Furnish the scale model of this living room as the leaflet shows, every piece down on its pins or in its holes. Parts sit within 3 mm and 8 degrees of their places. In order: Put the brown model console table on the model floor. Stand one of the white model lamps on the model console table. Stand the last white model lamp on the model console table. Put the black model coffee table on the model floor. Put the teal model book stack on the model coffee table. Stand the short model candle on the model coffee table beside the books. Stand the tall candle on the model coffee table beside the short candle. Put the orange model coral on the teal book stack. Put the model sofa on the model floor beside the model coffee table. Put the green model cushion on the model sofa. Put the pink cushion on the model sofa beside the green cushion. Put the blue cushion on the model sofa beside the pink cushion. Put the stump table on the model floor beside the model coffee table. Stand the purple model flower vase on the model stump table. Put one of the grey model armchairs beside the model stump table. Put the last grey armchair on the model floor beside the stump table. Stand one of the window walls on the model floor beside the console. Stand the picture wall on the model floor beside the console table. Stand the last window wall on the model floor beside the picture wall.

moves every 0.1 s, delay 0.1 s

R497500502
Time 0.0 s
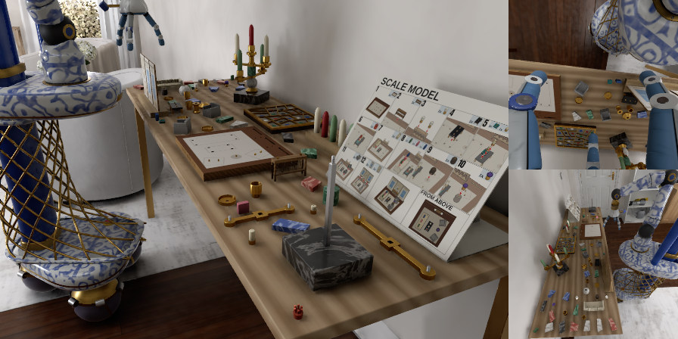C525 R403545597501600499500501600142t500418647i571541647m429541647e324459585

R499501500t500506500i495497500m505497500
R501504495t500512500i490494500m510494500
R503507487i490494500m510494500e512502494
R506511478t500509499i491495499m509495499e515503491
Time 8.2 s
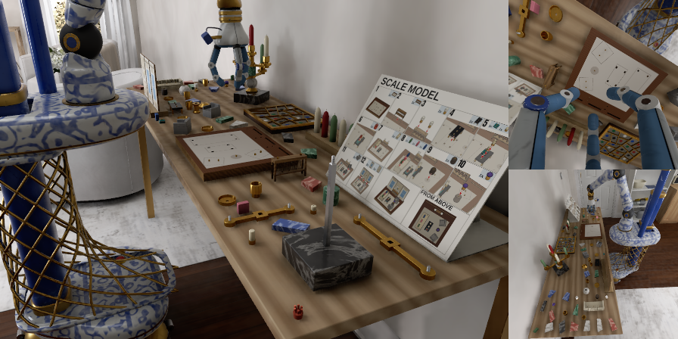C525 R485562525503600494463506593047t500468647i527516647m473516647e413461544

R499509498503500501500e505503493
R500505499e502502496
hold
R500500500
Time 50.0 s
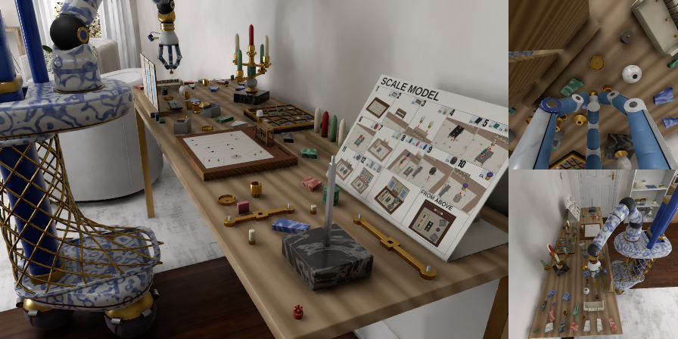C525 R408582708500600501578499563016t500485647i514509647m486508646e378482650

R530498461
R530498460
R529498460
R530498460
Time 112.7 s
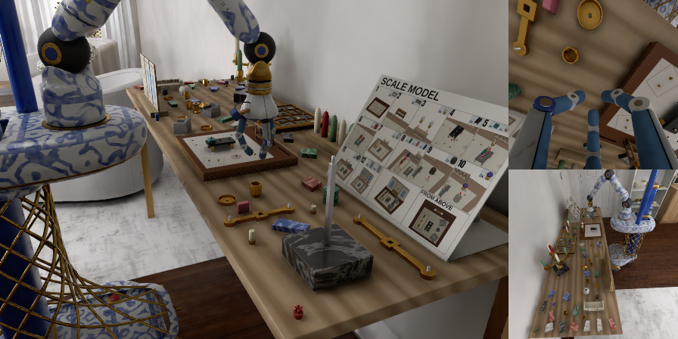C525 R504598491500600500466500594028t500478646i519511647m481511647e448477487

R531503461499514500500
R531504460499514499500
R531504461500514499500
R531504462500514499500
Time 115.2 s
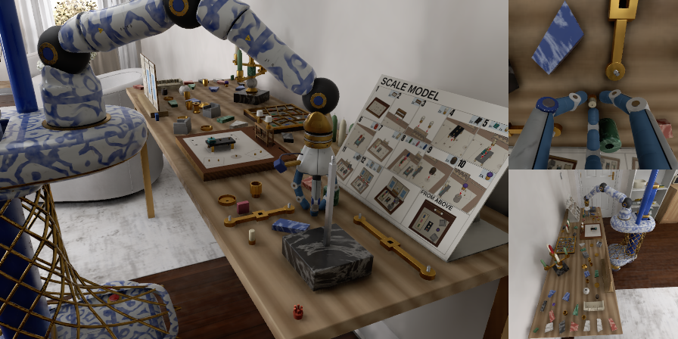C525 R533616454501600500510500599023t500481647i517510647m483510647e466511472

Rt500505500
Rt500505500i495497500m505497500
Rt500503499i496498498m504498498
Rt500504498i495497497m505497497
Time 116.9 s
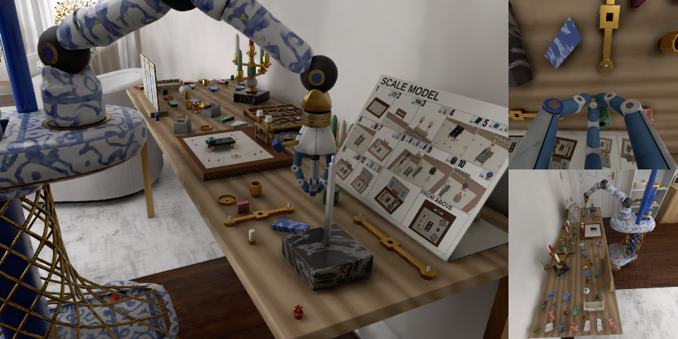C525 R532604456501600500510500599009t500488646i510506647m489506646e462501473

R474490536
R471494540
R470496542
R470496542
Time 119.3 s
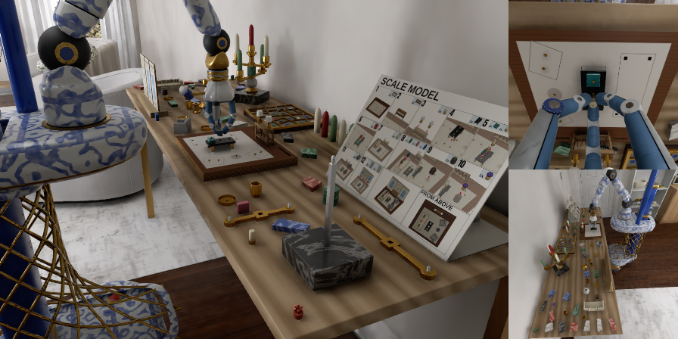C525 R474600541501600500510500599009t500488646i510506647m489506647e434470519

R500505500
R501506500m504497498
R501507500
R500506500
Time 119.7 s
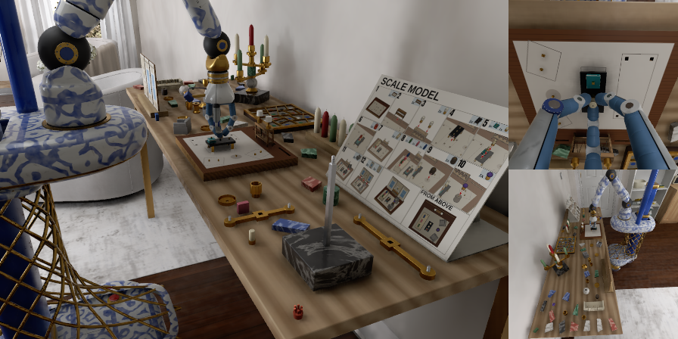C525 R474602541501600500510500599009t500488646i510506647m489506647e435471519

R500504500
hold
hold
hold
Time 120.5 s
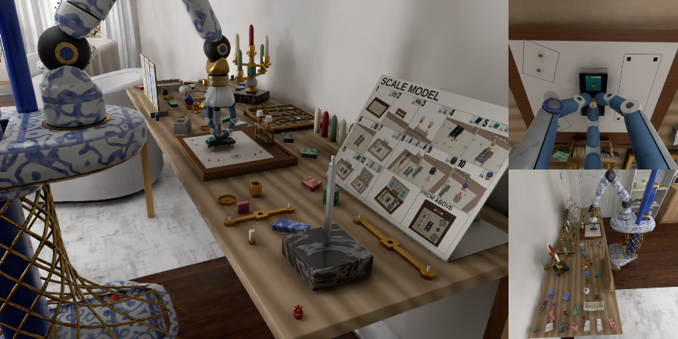C525 R474604541501600500510500599009t500487647i511506647m489506647e437472520

Rt500498500i502501500m498501500
Rt500497500i502502500m497501500
Rt500497500i503502500m497502500
Rt500499500m497502500
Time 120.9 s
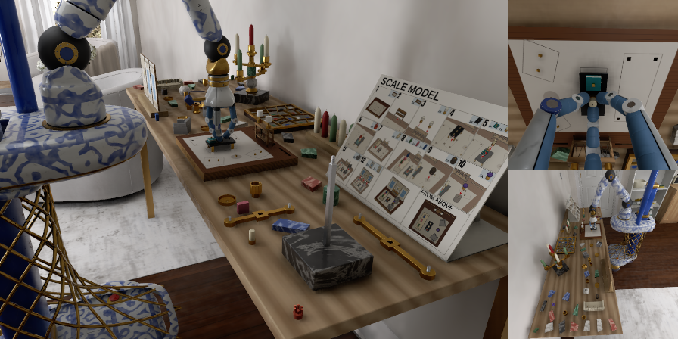C525 R474604541501600500510500599014t500484647i513507647m487507647e437472520

hold
Rm499501500
Rt500499500
Rt500499500
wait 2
R500497500t500498500i502501500m498501500
R500494499
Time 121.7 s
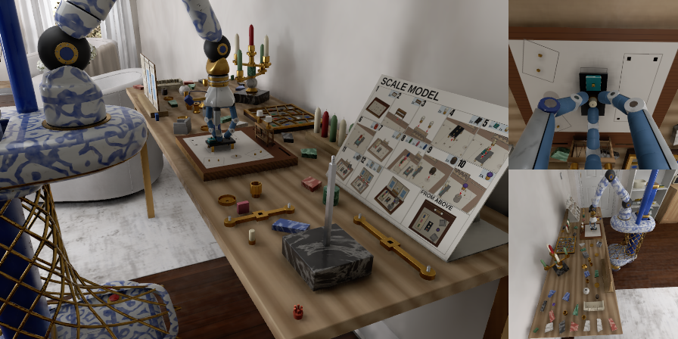C525 R474604542501600500510500599019t500483647i515508647m485509647e437472520

R500488498t500498500
R501482496
R503481487
R505484477
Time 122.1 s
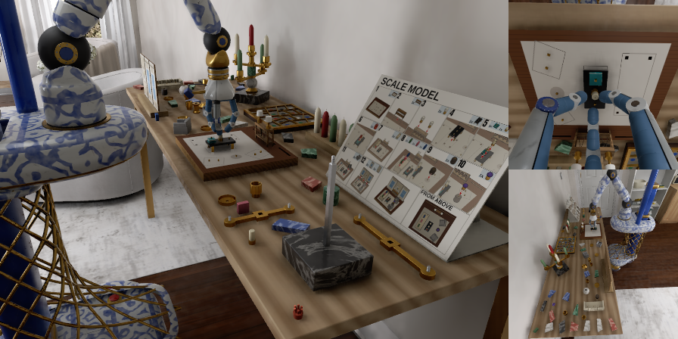C525 R474598540501600500510499599023t500481647i517509647m483510647e434469518

R508491466
R510497457
R511501452
R511503450
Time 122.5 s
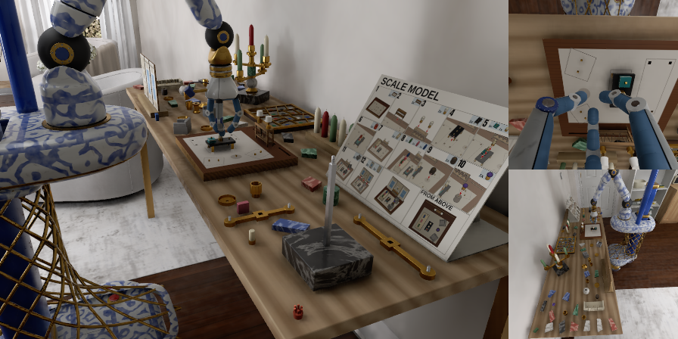C525 R478595523501600501510499599023t500481647i517509647m483510647e432466509

R511504451
R511504450
R511503450
R511503450
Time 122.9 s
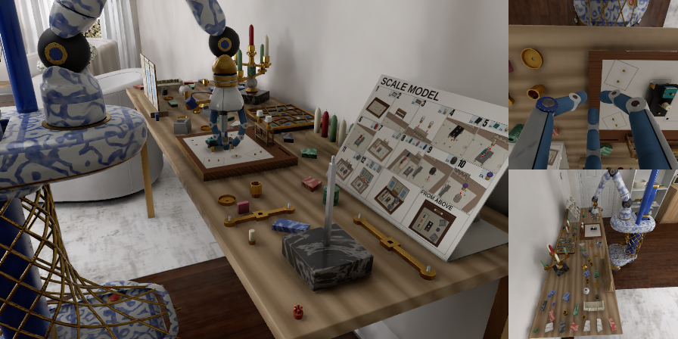C525 R482596501501600501510499599023t500481647i517509647m483510647e435466498

R511504450
R512503451
R511503450e508508479
R511503450
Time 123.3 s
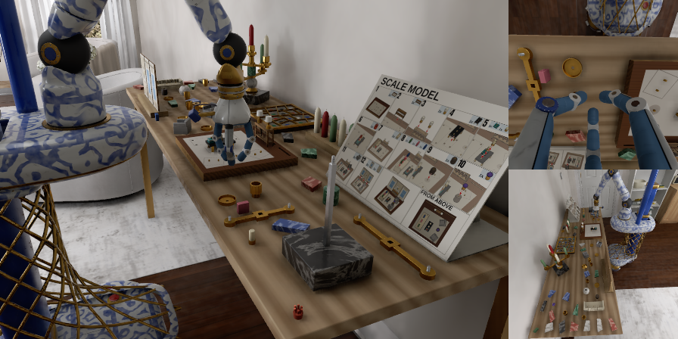C525 R487598478501600500510499599023t500481647i517509647m483510647e438469486

R511504451
R512504450
R512503450
R511503451
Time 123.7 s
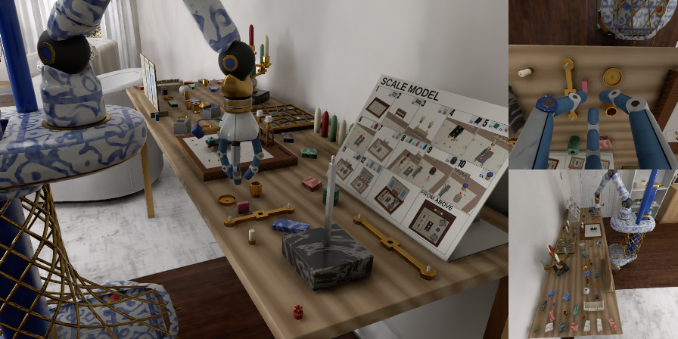C525 R492599456501600500510500599023t500481647i517509647m483510647e442474475

R511504451
R511504451
R510503456
R508502464
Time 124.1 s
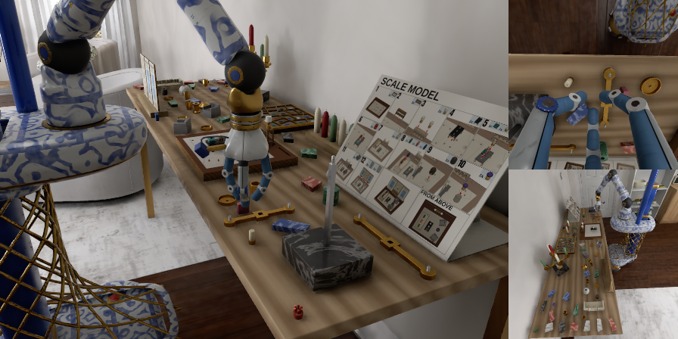C525 R496601433500600500510500599023t500481647i517509647m483510647e444481463

R506502474
R504501484499500500500
R502500493
hold
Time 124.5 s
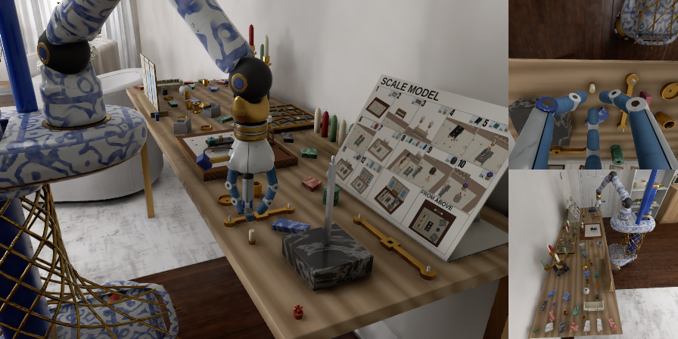C525 R498602423500600500510500599023t500481647i517509647m483510647e445487456

hold
hold
R501507500
R501515501
R501522501
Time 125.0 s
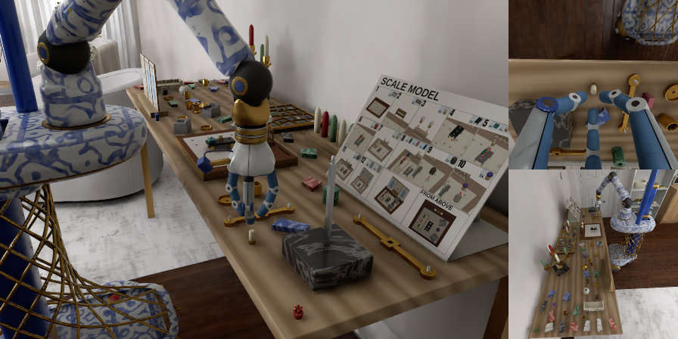C525 R498604423500600500510500599023t500481647i517509647m483510647e445488456

R501524501
R501520500
R500513500
R500506500
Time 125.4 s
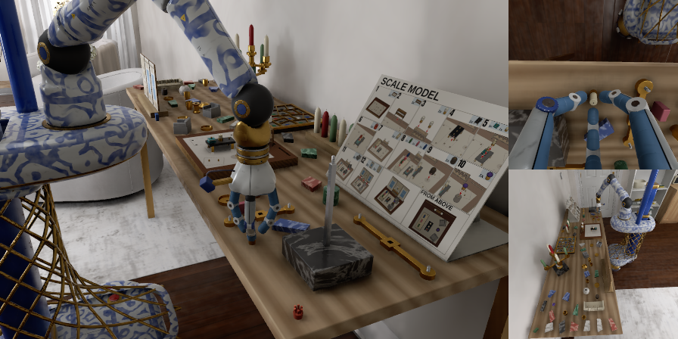C525 R499613423500600500510500599023t500481647i517509647m483510647e449493454

hold
R500500500
hold
Rt500503500i497498500m503498500
Rt500505500i495497500m505497500
Rt500505500i495497500m505497500
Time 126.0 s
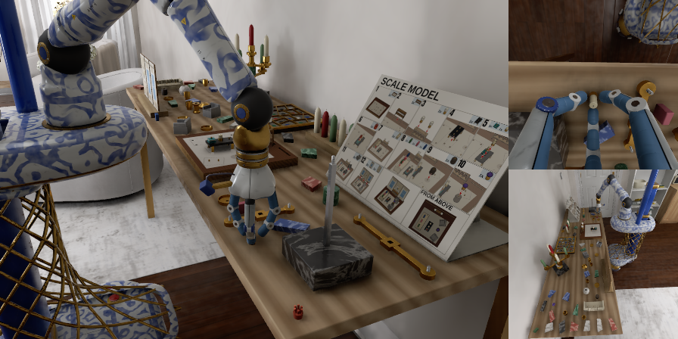C525 R499614423500600499510500599022t500481647i516509647m483510647e449494454

Rt500505500i495497500m506497500
Rt500502499i496498498m504498498
Rt500504498i494497497m506497497
Rt500504498
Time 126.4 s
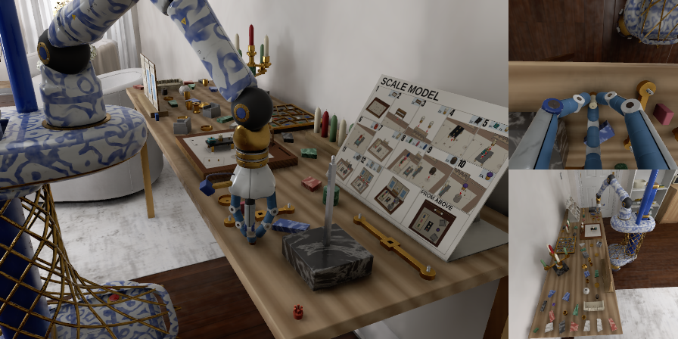C525 R499614423500600499510501599010t500486647i511506647m489506647e449494454

hold
hold
R500497500
R500494500i496497498
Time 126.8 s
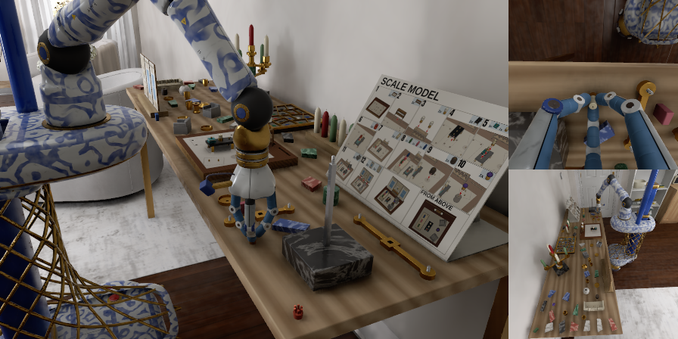C525 R499614423500600499510501599008t500487646i510506646m490506646e449494454

R500487500
R500480501
R499474505
R498472511
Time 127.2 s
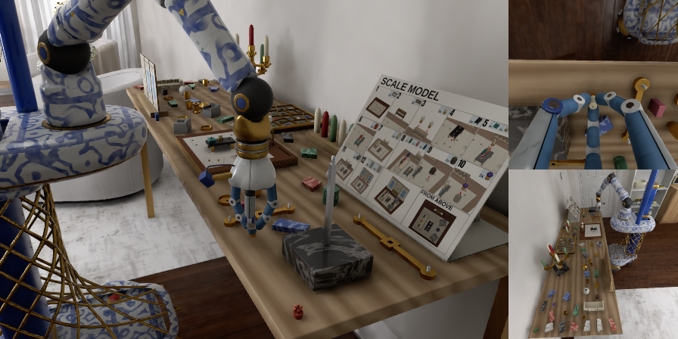C525 R499609423501600499510501599008t500487646i511506646m490506646e447491455

R496476521
R494484531
R493491540
R492495546
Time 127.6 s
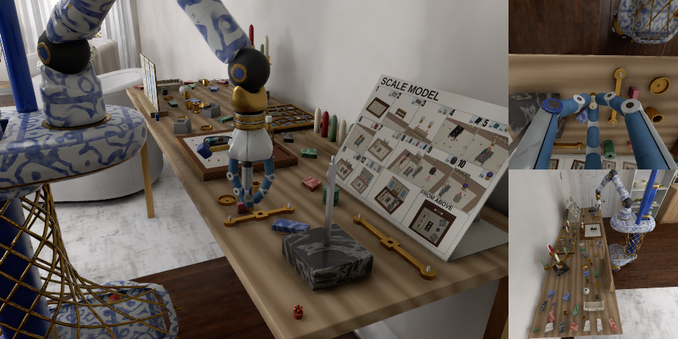C525 R497598433501600499510501599008t500487646i511506646m490506646e443481461

R491496548
R491497549
R492497549e496488528
R492497549
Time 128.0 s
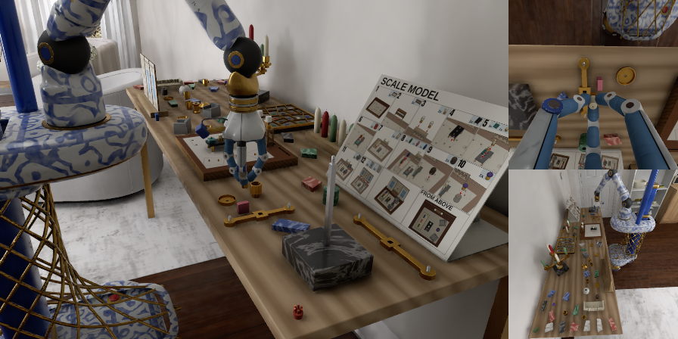C525 R494597454501600499510501599008t500487646i511506646m490506646e441474473

R491497549
R491497548
R491497549
R491497548
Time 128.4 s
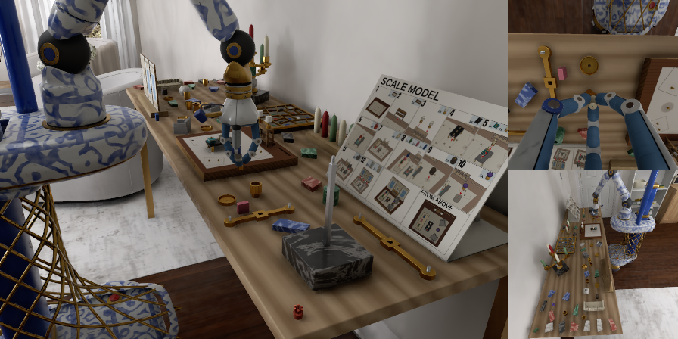C525 R491595476501600499510501599008t500487646i511506646m490506646e439470485

R492497548
R492497548
R492497549
R492497548
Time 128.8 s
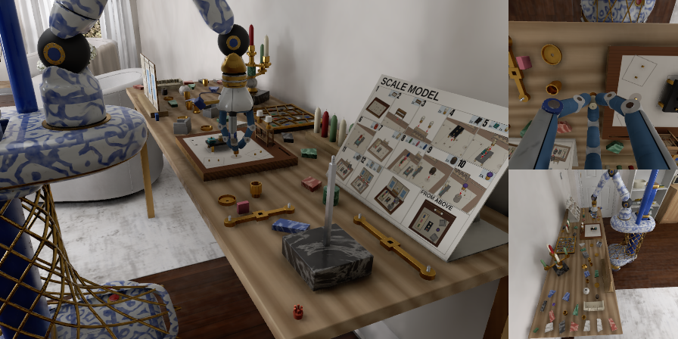C525 R487594498501600499510501599008t500487646i511506646m490506646e437467495

R491497548
R491497548t500504499m503497499
R492497549
R492498548
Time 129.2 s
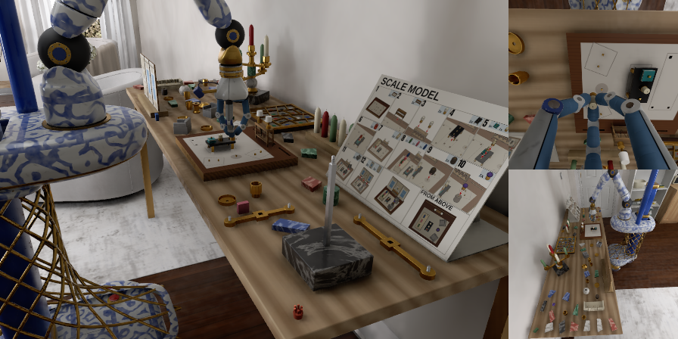C525 R484593520501600499510501599008t500487646i511506646m490506646e435467506

R493501543
R493504537
R495508527
R497511517
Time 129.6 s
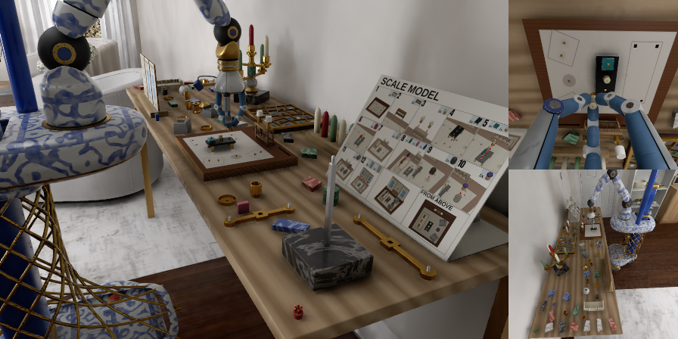C525 R481593539500600499510500599008t500488647i511506646m489506647e434468515

R499510508
R500507502
R500503499
R500501499
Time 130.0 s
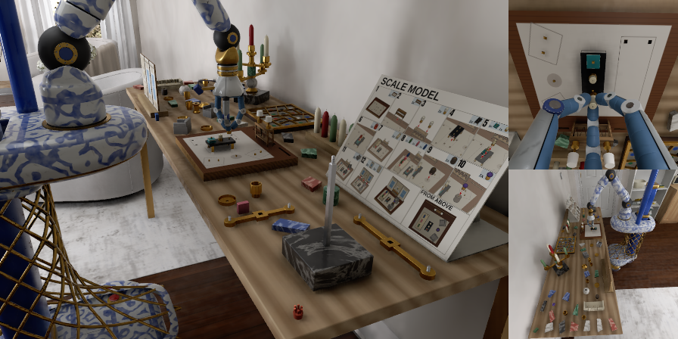C525 R480597544500600500510500599008t500488647i511506646m489506647e437471518

hold
hold
R500502499
R500505499t500504498i497496498m504498498
R500507500
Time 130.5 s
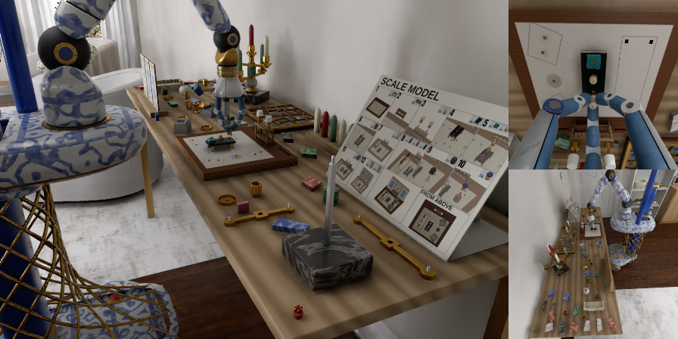C525 R480598544500600500510500599008t500488647i511506646m489506647e437471518

R500507500
R500506500
R500504500
hold
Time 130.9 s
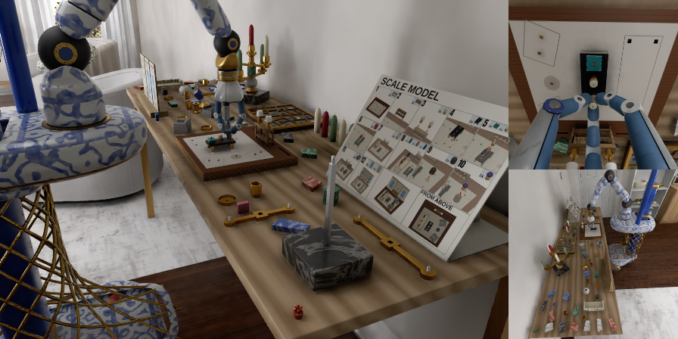C525 R480601544500600500510500599008t500488646i511506646m490506647e439473519

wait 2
Rt500502499i498498499m502499499
Rt500501500i499500500m501500500
Rt500499500i501500500m499501500
Rt500498500i502501500m498501500
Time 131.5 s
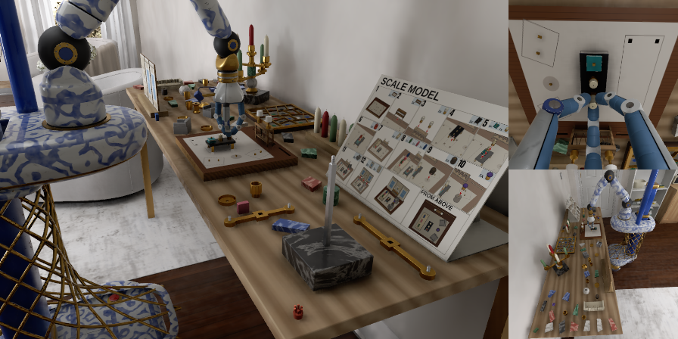C525 R480602544500600500510500599009t500487647i511506647m490506647e439473519

Rt500497500m498501500
Rt500497500i503501500m497501500
Ri503502500m496502500
Rt500498500
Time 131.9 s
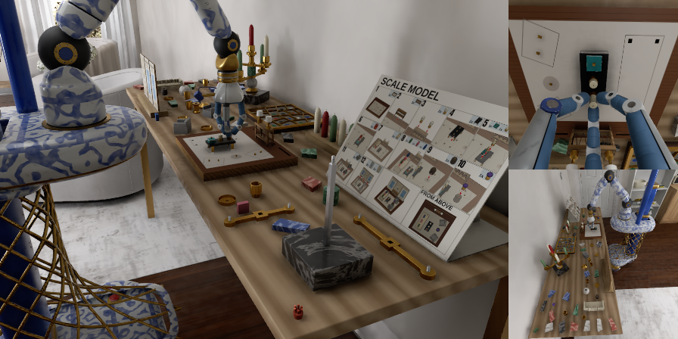C525 R480602544500600500510500599014t500484647i513507647m488507647e439473519

Rm498501500
Ri500501500
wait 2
R500498499t500497500i503502500m497502500
R500494499
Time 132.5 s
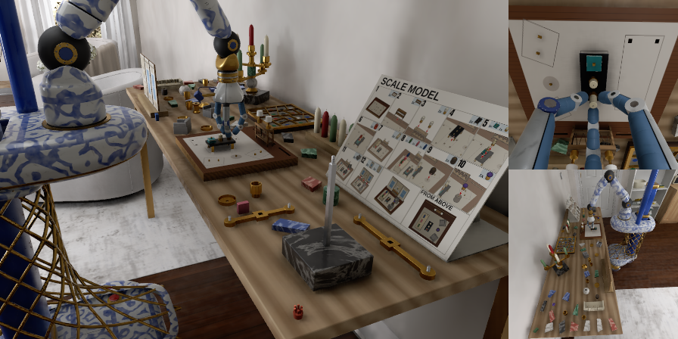C525 R480602544500600500510500599019t500482647i515509647m485509647e439473519

R500487499t500497500
R501482497
R505482489
R509484481
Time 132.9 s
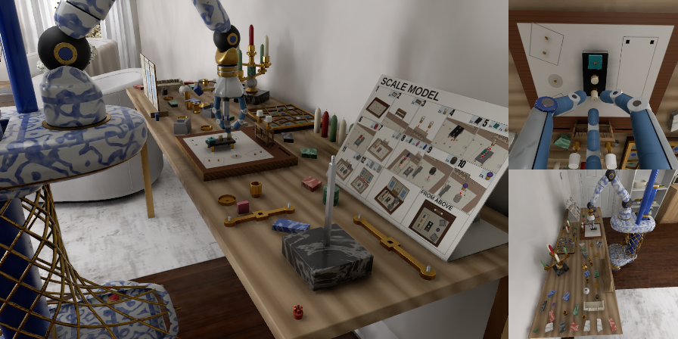C525 R480597543501600500510500599026t500479647i518511647m482511647e436470517

R514492470
R517500462e506500486
R519505457
R520507455
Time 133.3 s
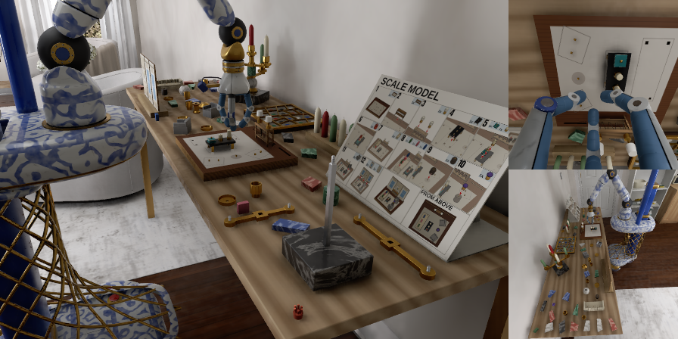C525 R486593531500600500510500599026t500479647i518511647m482511647e436469511

R521507454
R520507455
R518506459
R515506466
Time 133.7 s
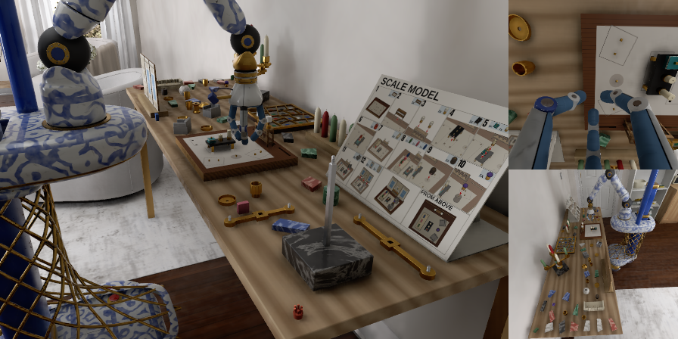C525 R495596510500600500510500599026t500479647i518511647m482511647e442472501

R510504476
R507502485
R503501493
hold
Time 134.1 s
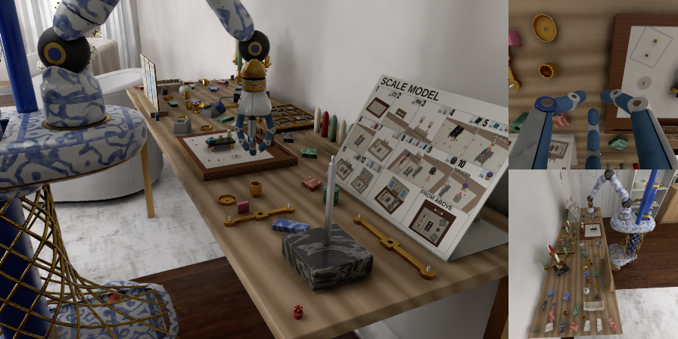C525 R499598498500600500510500599026t500479647i518511647m482511647e446474495

hold
hold
hold
B499497500
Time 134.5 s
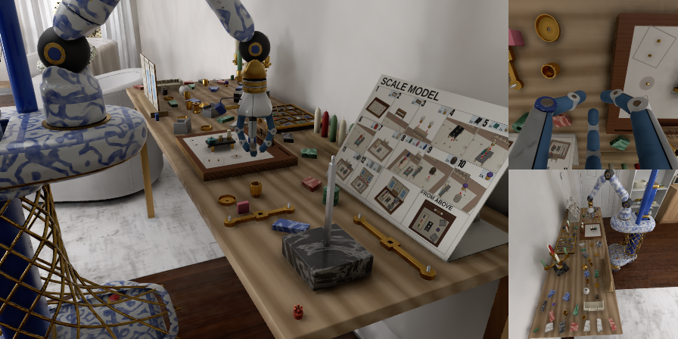C525 R500598498500600500510500599026t500479647i518511647m482511647e446474495

B496492500
B493485500
B490479500
B488475500
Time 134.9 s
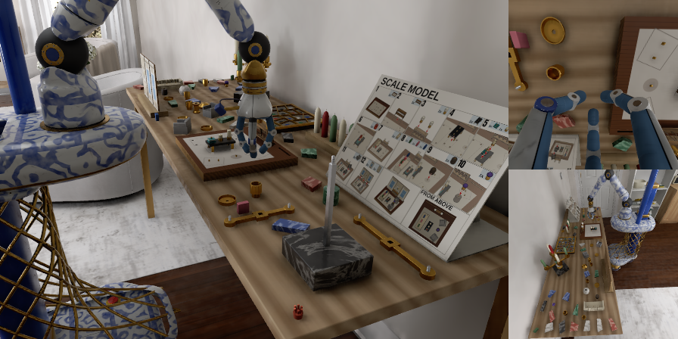C525 R499598494501600500510500599026t500479647i518511647m482511647e446474491

B486470500
B484466500
B483462500
B481459500
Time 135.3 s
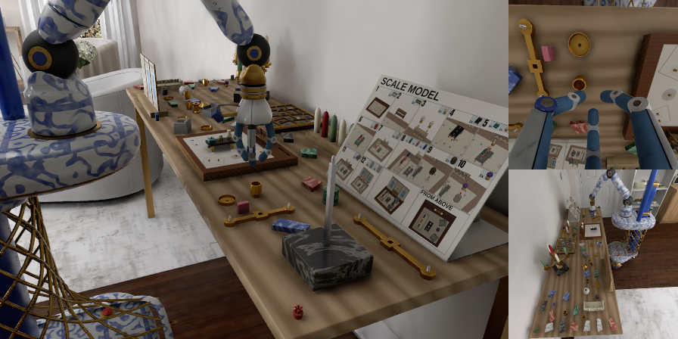C525 R499598480500600500510500599026t500479647i518511647m482511647e445474477

B480457500
B480456500
B480456500
B479457500
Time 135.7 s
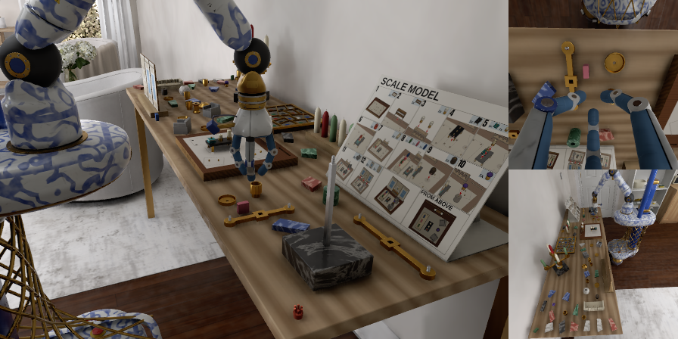C525 R498598459501600500510500599026t500479647i518511647m482511647e445474456

B480458500
B481459500
B483462500
B484466500
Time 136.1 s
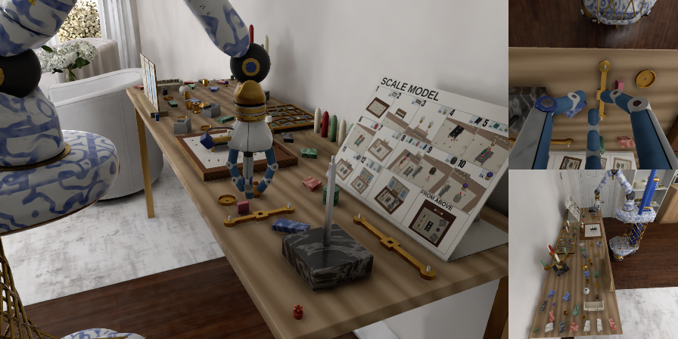C525 R498598438501600500510500599026t500479647i518511647m482511647e444474435

B486470500
B488475500
B491480500
B493486500
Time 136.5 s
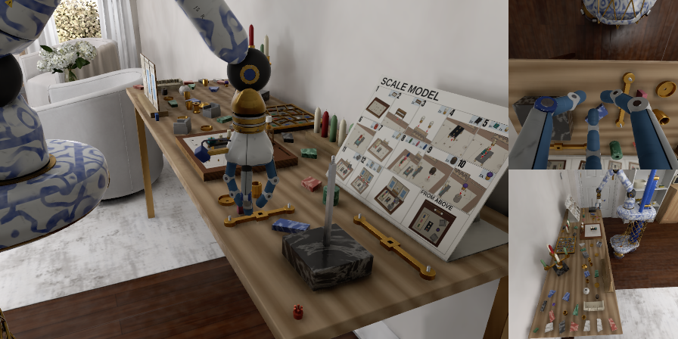C525 R497598423500600500510500599026t500479647i518511647m482511647e443474420

B496492500
hold
hold
hold
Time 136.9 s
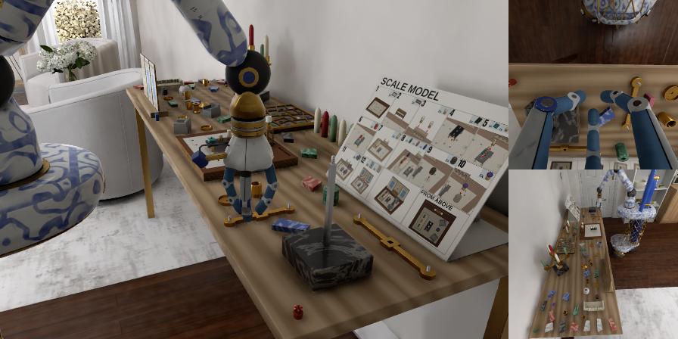C525 R497598418501600500510500599026t500479647i518511647m482511647e443474415

hold
R502500495
R505501490
R508502481
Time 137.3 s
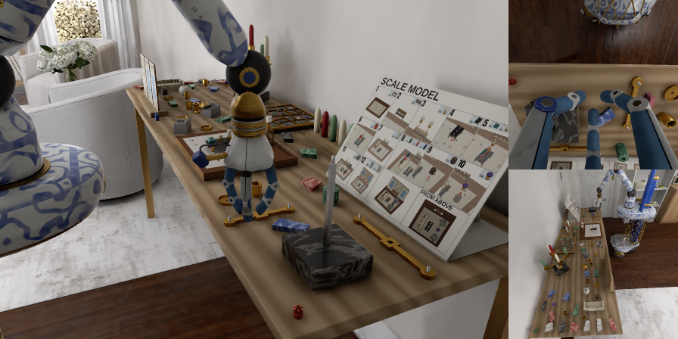C525 R497598417501600500510500599026t500479647i518511647m482511647e444474415

R511502472
R515502466
R517503462
R517504460
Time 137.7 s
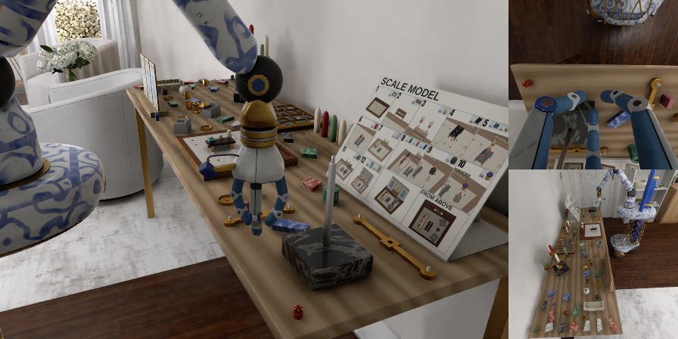C525 R502599406500600500510500599026t500479647i518511647m482511647e446477409

R517503459
R517503460
R518503460
R516503464
